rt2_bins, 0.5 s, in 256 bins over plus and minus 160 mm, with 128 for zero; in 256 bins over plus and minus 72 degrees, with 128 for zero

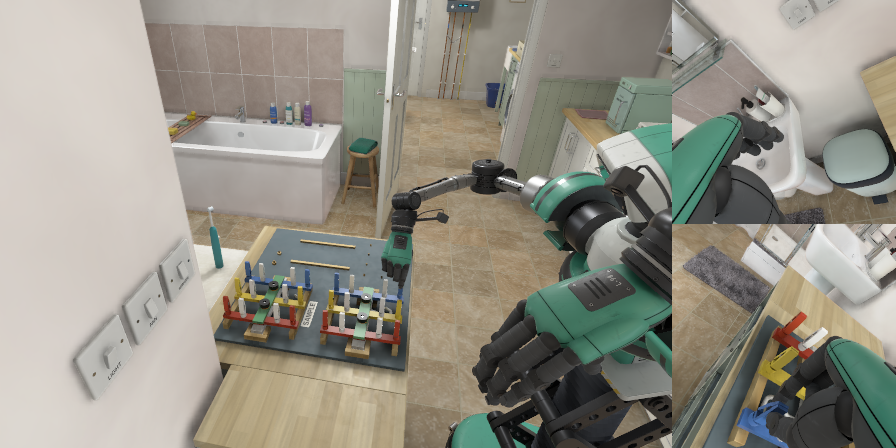R 449 -234 105, 1 4 -100, 34 94 4, 0, tips 15 35 124, 17 55 126, 7 45 63, -10 42 56, -22 42 51. L 472 347 483, 0 0 -100, -100 0 0, 96, tips 15 12 123, 21 -106 124, 4 -106 125, -13 -107 122, -28 -104 102. Base. Camera 707 603 831, -8 -84 -53, -100 9 1

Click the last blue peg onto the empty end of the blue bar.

0 127 126 117 128 128 128 255 128 128 128 128 128 128 128 128 128 128 128 128 128 128 128 128 128 128 128 128 128 0 128 128 128 128 128 128 128 128 128 128 128 128 128 128 128 128 128 128
